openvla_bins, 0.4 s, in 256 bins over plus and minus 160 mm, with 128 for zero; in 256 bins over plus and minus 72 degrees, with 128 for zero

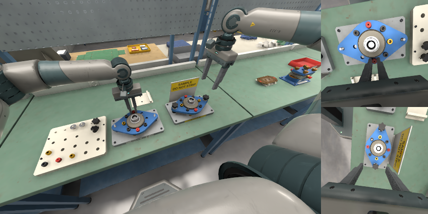R 259 -134 570, 0 67 74, -32 -70 63, 84. L -157 22 615, 0 67 74, -95 24 -22, 17. Base. Camera 527, 0 -67 -74

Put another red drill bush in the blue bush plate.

128 128 128 128 128 128 168 128 129 129 128 128 128 56 128 128 128
